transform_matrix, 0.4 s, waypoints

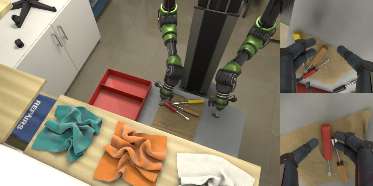R 409 -116 52, 0 0 -100, -96 28 0, 30, tips 0 -24 146, 12 23 146, -12 23 146. L 394 144 103, 0 -11 -99, 92 39 -4, 40, tips 0 29 146, 12 -28 147, -12 -27 147. Base. Camera 951 33 1183, -42 -24 -88, -38 92 -8
right matrix: -0.276 -0.961 -0.005 0.409 -0.961 0.276 0.000 -0.116 0.001 0.005 -1.000 0.052; gripper: 0.030; thumb: 0.000 -0.024 0.146; index: 0.012 0.023 0.146; middle: -0.012 0.023 0.146
left matrix: -0.392 0.920 0.001 0.394 0.915 0.389 -0.108 0.144 -0.100 -0.042 -0.994 0.103; gripper: 0.040; thumb: 0.000 0.029 0.146; index: 0.012 -0.028 0.147; middle: -0.012 -0.027 0.147
base: 0.000 0.000 0.000

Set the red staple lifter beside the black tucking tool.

right matrix: -0.277 -0.961 -0.004 0.408 -0.961 0.277 -0.001 -0.119 0.002 0.003 -1.000 0.027
left index: 0.012 -0.027 0.147
